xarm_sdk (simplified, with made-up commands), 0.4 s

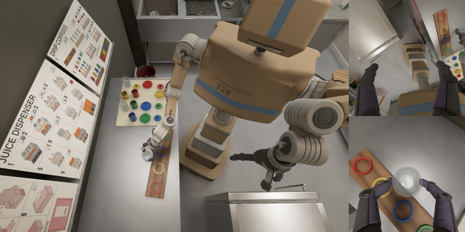R 452 -316 121, 46 -22 -86, -43 -90 1, 52, tips 0 -34 146, 0 35 147. L 384 143 559, 0 0 -100, 0 -100 0, 126, tips 0 75 146, 0 -74 147. Base. Camera 601 -47 1134, -41 -22 -89, -47 88 0
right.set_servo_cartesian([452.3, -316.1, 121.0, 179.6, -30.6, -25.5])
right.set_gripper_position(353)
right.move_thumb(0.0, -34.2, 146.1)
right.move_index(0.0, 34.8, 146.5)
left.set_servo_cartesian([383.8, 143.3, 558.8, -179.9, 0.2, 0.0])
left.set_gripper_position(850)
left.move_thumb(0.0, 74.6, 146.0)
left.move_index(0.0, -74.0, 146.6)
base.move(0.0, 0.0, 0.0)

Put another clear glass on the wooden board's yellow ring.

right.set_servo_cartesian([469.0, -240.9, 120.5, 180.0, -30.2, -12.2])
right.set_gripper_position(253)
right.move_thumb(0.0, -23.5, 144.1)
right.move_index(0.0, 19.0, 143.5)
left.set_servo_cartesian([383.6, 143.6, 558.8, -180.0, 0.1, 0.0])
base.move(0.2, 0.1, 0.0)
